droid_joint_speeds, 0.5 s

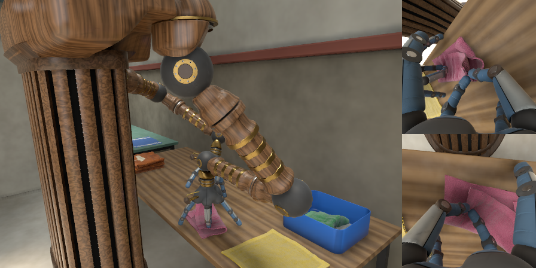R joints 40 40 -118 118 35 -94 43, 359 23 22, 1 1 -100, 71 70 1, 1, tips 0 -11 176, 123 0 174, 0 9 175, -129 0 171. L joints 42 81 -124 101 107 -66 -41, 463 156 97, -49 -17 -85, -2 98 -18, 0, tips 0 11 175, 116 0 177, 0 -8 173, -129 0 171. Torso joints 459. Base. Camera -314 -770 649, 62 76 -22, 77 -64 -4

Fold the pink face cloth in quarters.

[0.01, 0.03, 0.05, 0.01, 0.11, 0.01, -0.10, 1.00, 0.000, 0.000, 0.000, -0.009, 0.000, 0.002, 0.000, 0.000, 0.000, 0.000, 0.000, 0.000, -0.02, 0.01, 0.00, -0.01, 0.00, -0.01, 0.00, 1.00, 0.000, 0.000, 0.000, 0.000, 0.000, 0.000, 0.000, 0.000, 0.000, 0.000, 0.000, 0.000, 0.000, 0.000, 0.000, 0.000]
